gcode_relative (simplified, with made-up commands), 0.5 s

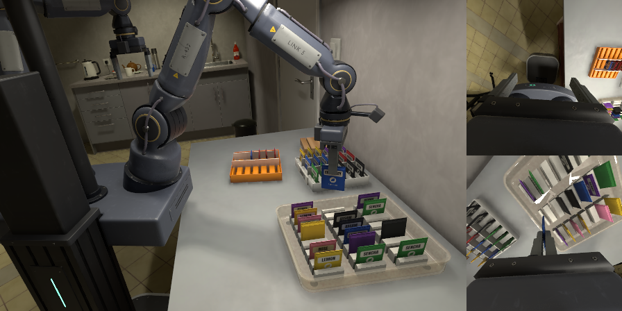R 46 -635 152, -1 0 -100, -95 32 0, 4. L 377 -1 381, 0 0 -100, 0 -100 0, 110. Base. Camera -605 -508 500, 89 17 -41, 13 -99 -11

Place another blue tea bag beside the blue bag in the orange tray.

T1 G91 G1 X91.3 Y82.3 Z-2.1 A0.1 B-0.1 C-21.3 S5.8
T2 G91 G1 X0.4 Y-0.3 Z-0.1
